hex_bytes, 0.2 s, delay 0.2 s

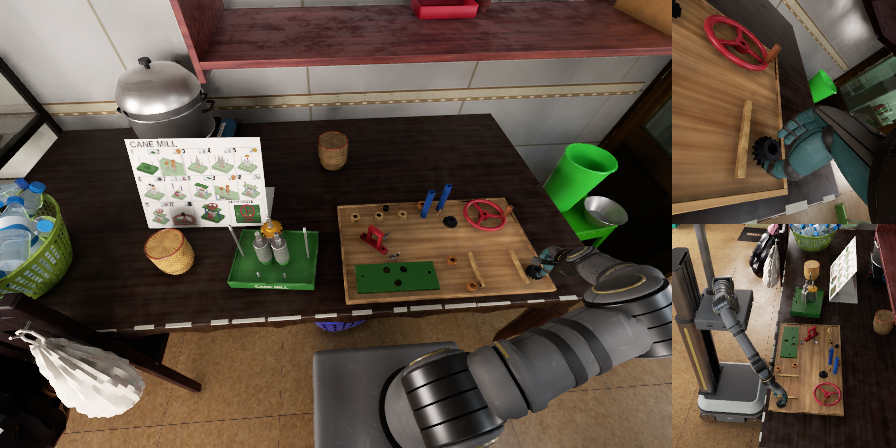R 592 748 423, 0 100 0, 50 0 87, 35, tips 12 15 104, 18 63 105, 3 63 105. Base. Camera 1543, 0 79 61, 100 0 0

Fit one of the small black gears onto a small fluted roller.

7FE81187C80080080089B800800800800800800800800800800800800
